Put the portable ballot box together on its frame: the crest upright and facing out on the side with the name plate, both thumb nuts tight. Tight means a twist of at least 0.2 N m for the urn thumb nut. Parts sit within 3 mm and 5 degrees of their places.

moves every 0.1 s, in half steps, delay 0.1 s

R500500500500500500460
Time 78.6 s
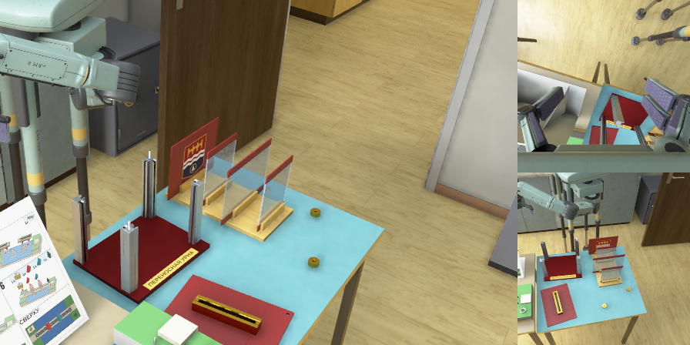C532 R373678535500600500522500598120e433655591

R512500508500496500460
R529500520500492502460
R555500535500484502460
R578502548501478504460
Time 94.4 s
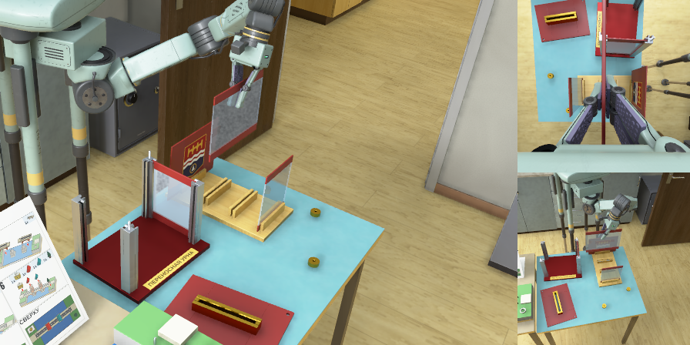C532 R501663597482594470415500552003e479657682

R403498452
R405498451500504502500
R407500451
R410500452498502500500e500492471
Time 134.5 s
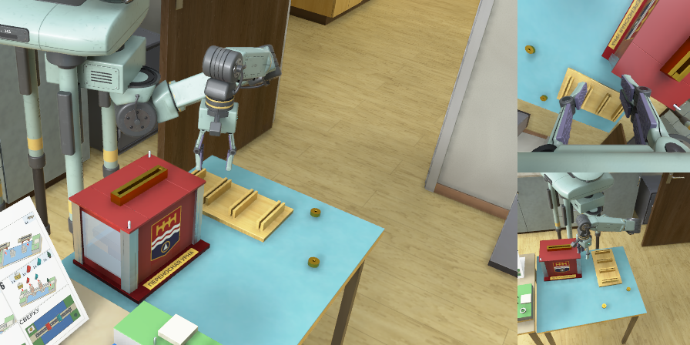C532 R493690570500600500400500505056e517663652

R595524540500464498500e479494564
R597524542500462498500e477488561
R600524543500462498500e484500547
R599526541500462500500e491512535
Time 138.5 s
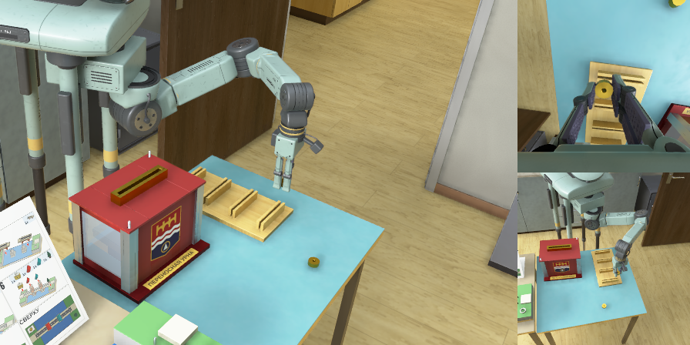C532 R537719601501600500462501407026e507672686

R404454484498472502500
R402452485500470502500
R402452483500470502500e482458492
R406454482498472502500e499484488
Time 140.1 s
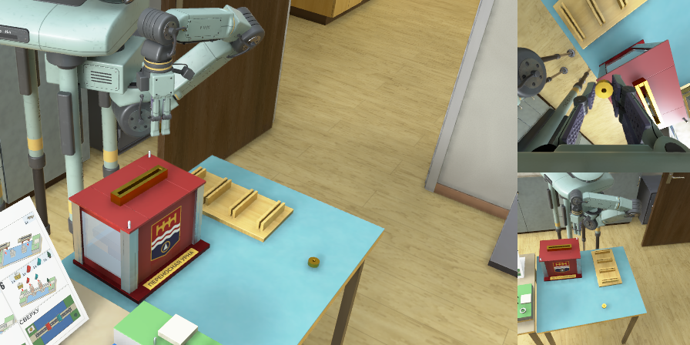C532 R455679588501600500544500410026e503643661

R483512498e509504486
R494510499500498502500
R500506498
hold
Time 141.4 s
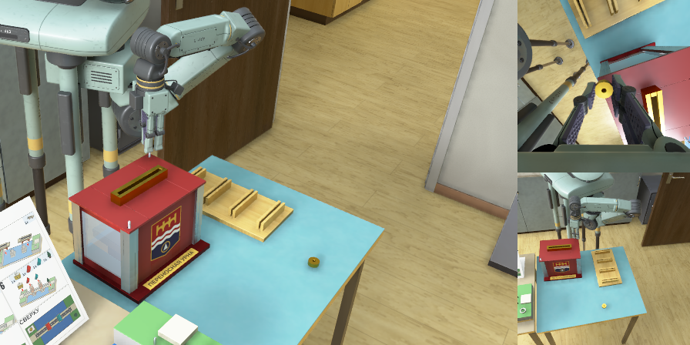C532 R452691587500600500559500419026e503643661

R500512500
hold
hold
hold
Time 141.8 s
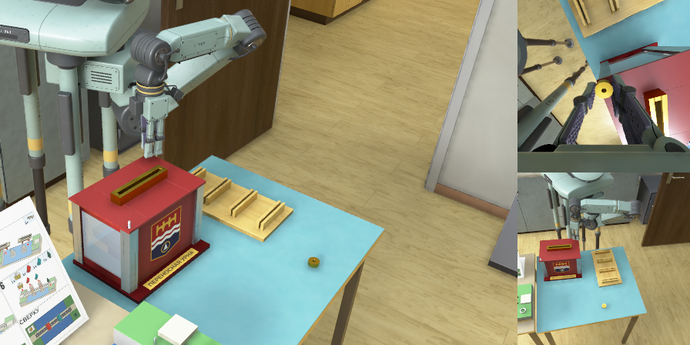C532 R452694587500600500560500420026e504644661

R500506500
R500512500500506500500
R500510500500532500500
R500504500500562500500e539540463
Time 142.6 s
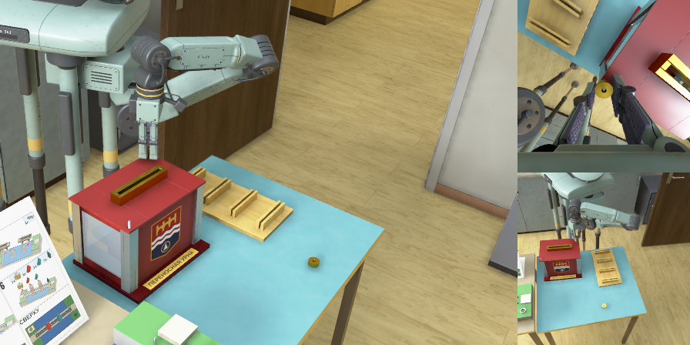C532 R452696587500600500490500400026e514656649

R500500500500608500500e524546452
R502500500500608500500e510520479
R500500500500606500500e503506493
R500500498500610500500e497494507
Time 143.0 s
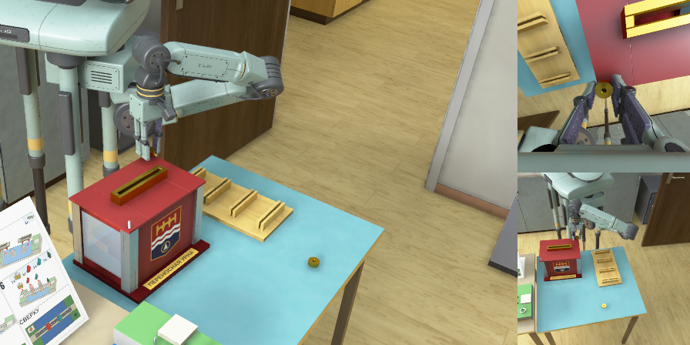C532 R452696587500600500428500431026e520666639

R500500498500608500500e497494507
R500502498500608500500e500500498
R500502498500608500500e503506493
R500502498500608500500e501504494
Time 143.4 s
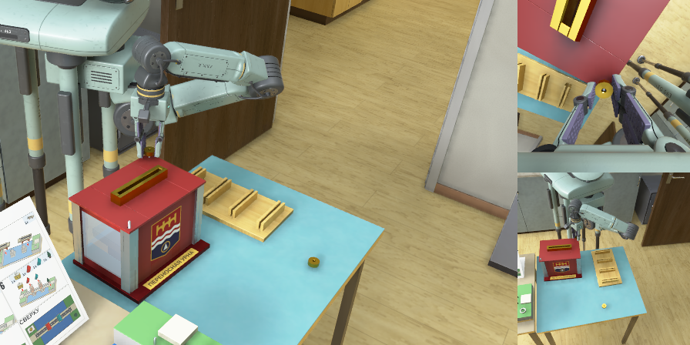C532 R452696587500600500400500507026e520665639

R500502498500606500500e498498502
R500502498500608500500e498498502
R500502498500608500500e502502498
R500502498500608500500e503504493
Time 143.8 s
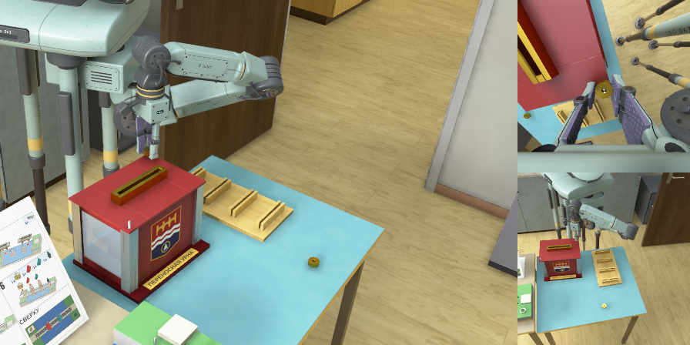C532 R452696587500600500437500578026e520666639

R500502498500608500500e500498500
R500502498500608500500e497494507
R500502500500608500500e498500502
R500502500500608500500e501506496
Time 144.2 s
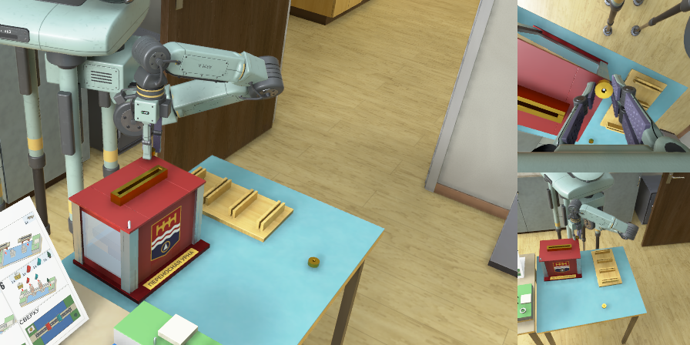C532 R452696587500600500524500597026e520666639

R500502500500608500500e503506493
R500502500500610500500e499496504
R500502500500608500500e497494507
R500502500500608500500e500500500
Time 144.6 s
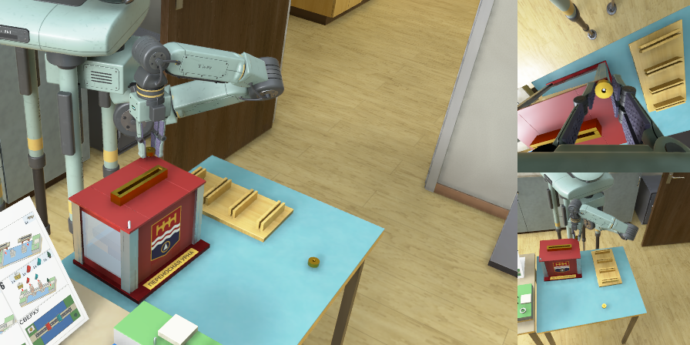C532 R452696587500600500582500557026e520666638

R500502500500610500500e503506495
R500502500500608500500e501504496
R500502500500596500500e505514487
R500502500500576500500
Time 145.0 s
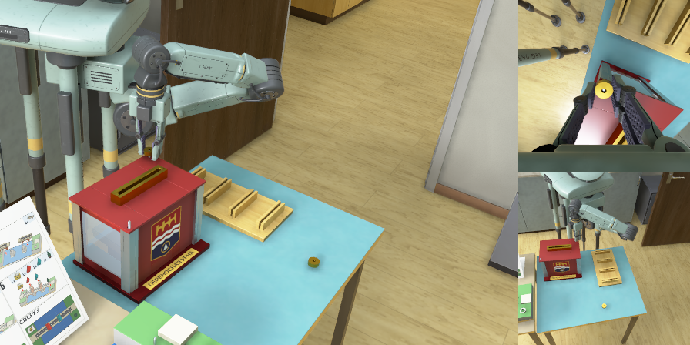C532 R452696587500600500595500470026e520667638

R500502500500544500500
R500502500500516500500
hold
hold
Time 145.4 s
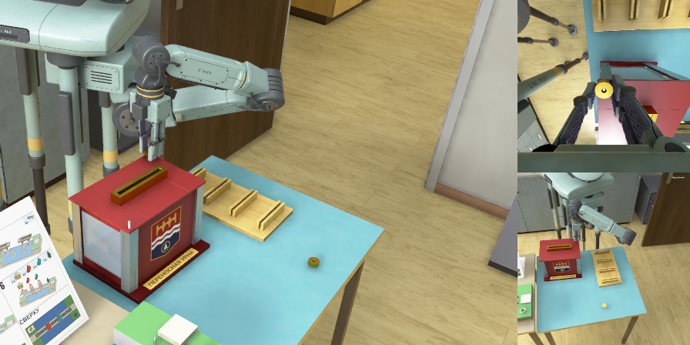C532 R452696587500600500583500445026e521671632

R500502500500468500510e492474530
R500502500500436500500
R500500500500414500500
R500500500500404500500e465432573
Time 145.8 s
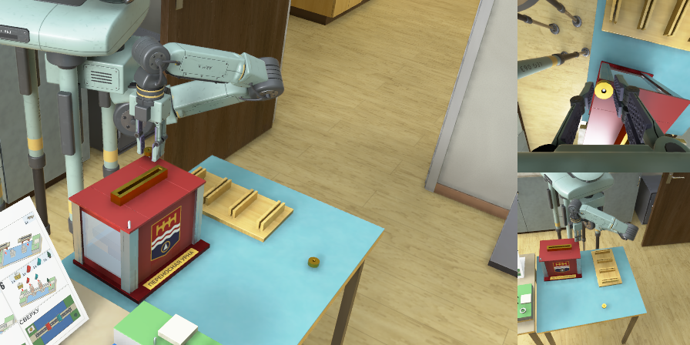C532 R452696587500600500596500474036e520666638

R500498500500398500500
R500498500498398500500e474464539
R500500498498398500500e496494509
R500500498500400500500e500498500
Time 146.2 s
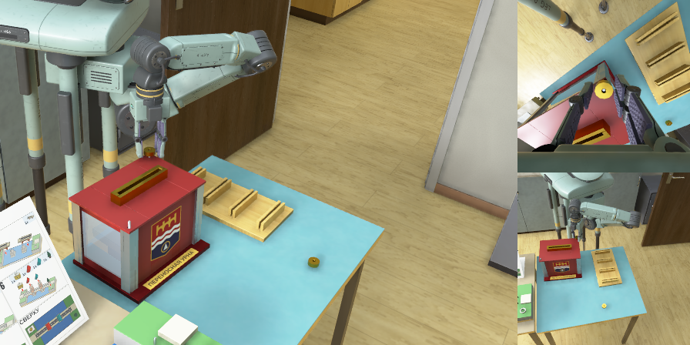C532 R452696587500600500587500550036e513654651

R500500500500400500500e498498500
R500500500500398500500e500502502
R500500500500400500500e509510494
R500500500500398500500e508510492
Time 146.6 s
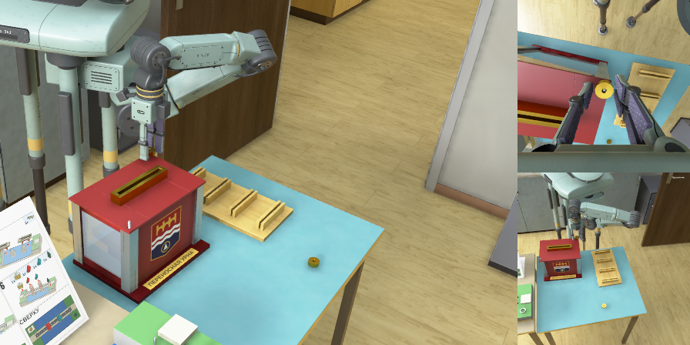C532 R452696587500600500527500596036e513654651

R500500500500398500500e504504499
R502500500500396500500e499498504
R502500500500398500500e499498504
R500500500500398500500e500500502
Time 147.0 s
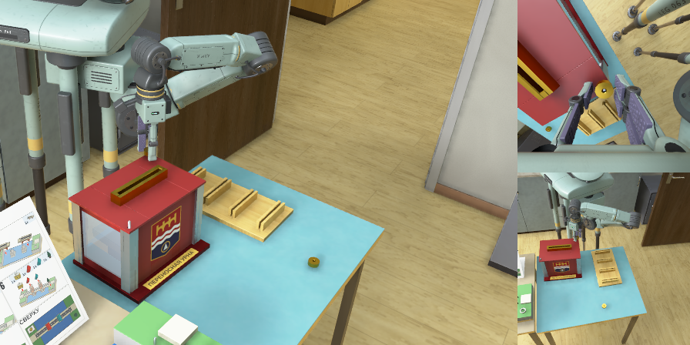C532 R452696587500600500452500588036e513654651

R500500500500396500500e500500502
R500500500500396500500e498498502
R500500500500396500500e498498502
R500500500500396500500e498498502
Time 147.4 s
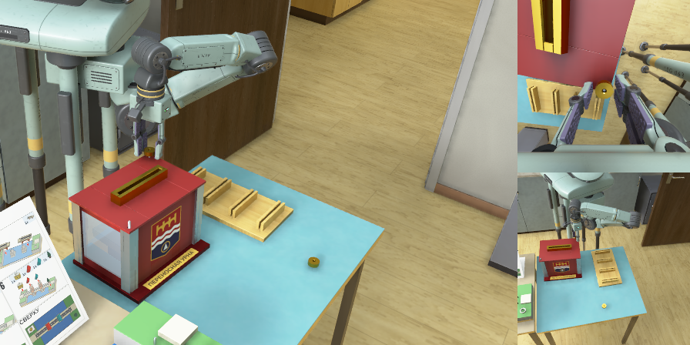C532 R452696587500600500404500528036e513654651

R500500502500396500500e498500502
R500500502500398500500e498500502
R500498500500398500500e498498500
R500498500500396500500e501502496
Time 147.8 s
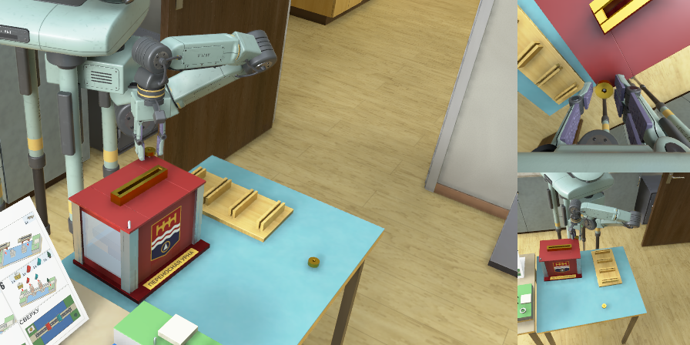C532 R452696587500600500413500451036e513654652

R500500500500398500500e503504495
R500500500500396500500e502502498
R498500500500398500500e498498500
R498500500500400500500e492490508
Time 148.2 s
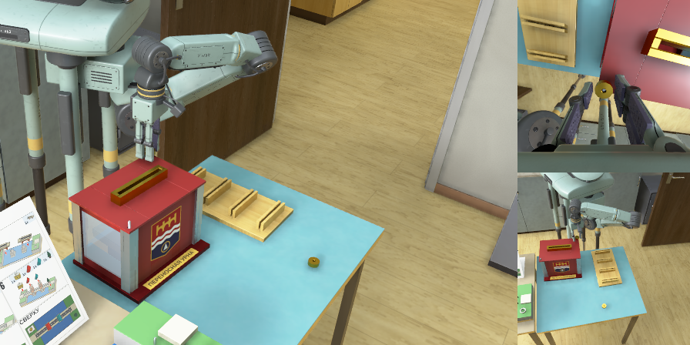C532 R452696587500600500473500404036e513654652

R500500500500412500500e485482516
R500500500500432500486
R500500500500488500500e500500500
R500500500500548500500
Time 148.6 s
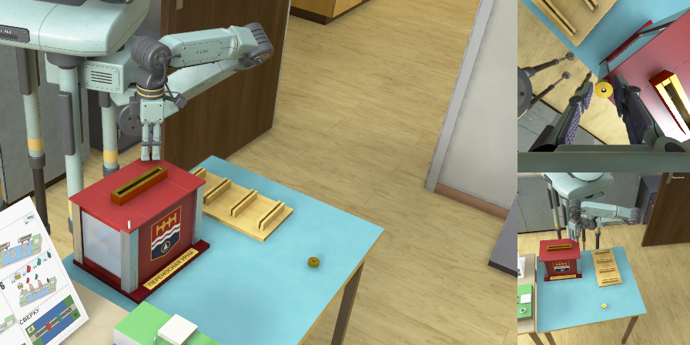C532 R452696587500600500528500404034e510650655

R502500500500584500500e542558440
R500500502500602500500
R500500500500608500500e529556438
R500500500502608500494e515530464
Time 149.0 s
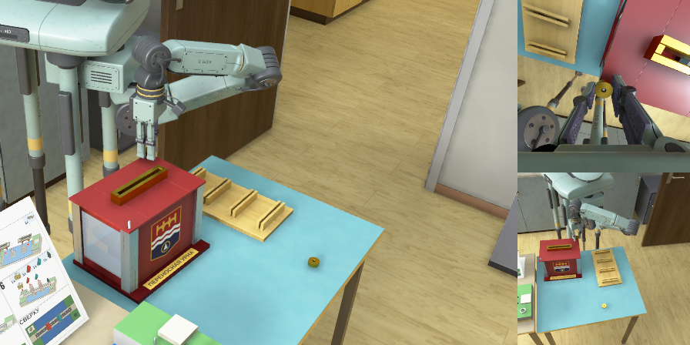C532 R452696587500600500464499407027e518661644

R500500500500608500500e505512485
R502500500500608500500e503506493
R502500500500608500500e501504494
R502500500500610500500e498500502
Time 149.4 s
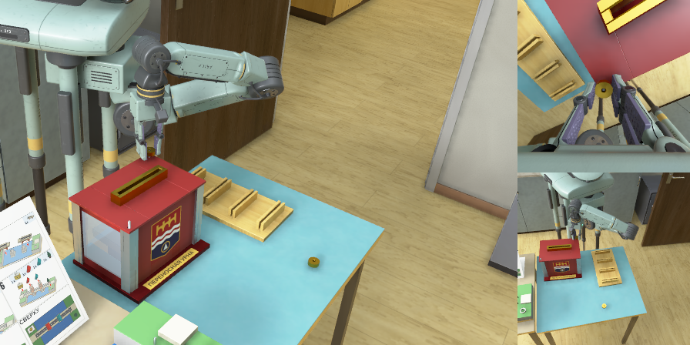C532 R452696587500600500407500463026e520666639

R502500500500606500500e498498502
R502500500500608500500e502502498
R502500500500608500500e498498500
R502500500500606500500e497494505
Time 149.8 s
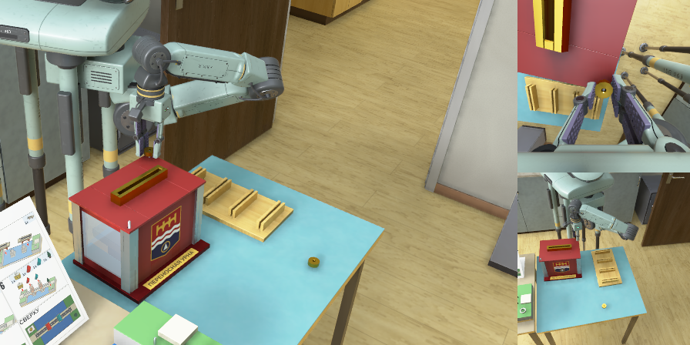C532 R452696587500600500406500534026e520666639

R502500498500608500500e498496502
R500500498500608500500e501502496
R500500498500606500500e503506493
R500500498500608500500e500498502
